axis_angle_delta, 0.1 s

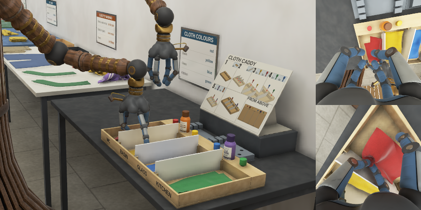R 614 -131 880, -4 -2 -100, 88 46 -5, 1, tips 0 -4 175, 110 0 179, 1 16 178, -140 0 161. L 726 19 1081, 0 0 -100, 92 -39 0, 30, tips 0 25 179, 28 0 179, 0 -25 178, -28 0 179. Base. Camera 757 -1816 1521, -2 96 -29, 100 3 3

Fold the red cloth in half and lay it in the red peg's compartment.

right position: -0.1 0.2 0.9; rotation: -0.28 0.96 0.08 0.1; gripper: 0.0; thumb: 0.0 0.8 -0.5; index: 0.0 0.0 0.0; middle: -0.1 -0.9 -0.5; ring: 0.0 0.0 0.0
left position: 0.0 0.0 0.0; gripper: 3.0; thumb: 0.0 0.0 0.0; index: 0.0 0.0 0.0; middle: 0.0 0.1 0.0; ring: 0.0 0.0 0.0
base: 0.0 0.0 0.0
